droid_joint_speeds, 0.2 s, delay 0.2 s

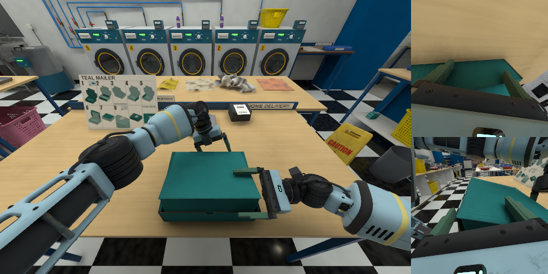R joints 67 63 -70 119 -21 35 -114, 383 -101 124, 2 100 -7, 98 -1 19, 110. L joints 102 -3 -78 37 -80 84 -147, 589 -48 55, -24 -39 -89, -2 -91 41, 110. Torso joints 419. Base. Head 0 42. Camera 191 0 513, 74 0 -67, 0 -100 0

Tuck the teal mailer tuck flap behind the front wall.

[0.02, 0.02, -0.06, 0.01, -0.07, -0.03, 0.09, 0.00, 0.00, 0.00, 0.00, 0.00, 0.00, 0.00, 0.00, 0.00, 0.000, 0.000, 0.000, 0.00, 0.00, 0.00]
